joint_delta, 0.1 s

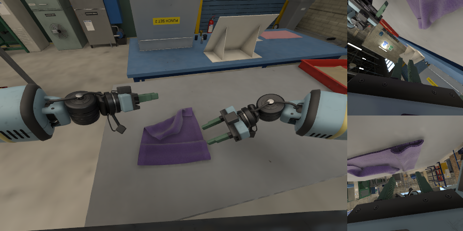R joints 119 60 -109 110 -36 42 -80, 452 -144 89, -7 84 -53, -100 -8 0, 55. L joints 124 49 -108 116 -10 -7 -54, 557 51 192, 49 -84 -24, 70 54 -46, 16. Torso joints 377. Base. Head -3 48. Camera 204 -4 477, 67 -3 -74, -5 -100 0

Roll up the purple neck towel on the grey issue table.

L514524458505423613428500 B500500500
